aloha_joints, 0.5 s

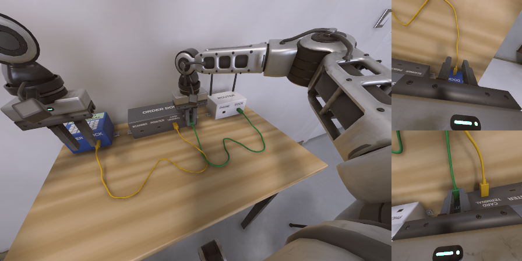R joints 106 33 -107 85 -76 84 -131, 505 -165 37, 0 0 -100, -1 100 0, 14. L joints 131 32 -123 101 123 -77 56, 430 140 107, 0 0 -100, -1 100 0, 26. Torso joints 253. Base. Head -22 40. Camera 119 -32 336, 71 -28 -64, -37 -93 0
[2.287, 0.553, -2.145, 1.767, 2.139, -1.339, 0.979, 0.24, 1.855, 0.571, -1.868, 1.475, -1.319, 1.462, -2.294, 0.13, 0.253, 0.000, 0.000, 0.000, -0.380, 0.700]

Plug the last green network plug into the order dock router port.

[2.287, 0.553, -2.145, 1.766, 2.139, -1.339, 0.979, 0.24, 1.856, 0.573, -1.868, 1.484, -1.323, 1.458, -2.285, 0.26, 0.253, 0.000, 0.000, 0.000, -0.380, 0.700]
